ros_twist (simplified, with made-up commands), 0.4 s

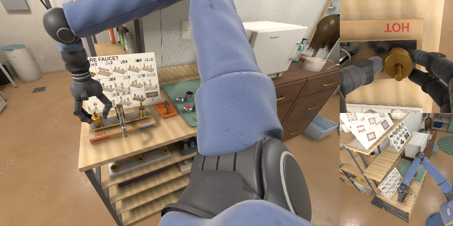R 659 -328 104, 0 1 -100, 63 78 1, 37, tips 0 -30 177, 15 30 179, -15 29 178. Base. Head -56 37. Camera 104 -78 520, 44 -66 -61, -83 -56 0

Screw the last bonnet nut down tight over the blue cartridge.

twist: {linear: {x: -0.006, y: -0.004, z: 0.150}, angular: {x: -0.01, y: -0.01, z: 0.25}}
gripper: {position: 0.046}
thumb: {thumb_x: 0.000, thumb_y: -0.007, thumb_z: 0.000}
index: {index_x: 0.000, index_y: 0.004, index_z: 0.000}
middle: {middle_x: 0.000, middle_y: 0.007, middle_z: 0.000}
cmd_vel: {linear: {x: 0.000, y: 0.000}, angular: {z: 0.000}}
head: {pan: 0.00, tilt: 0.00}
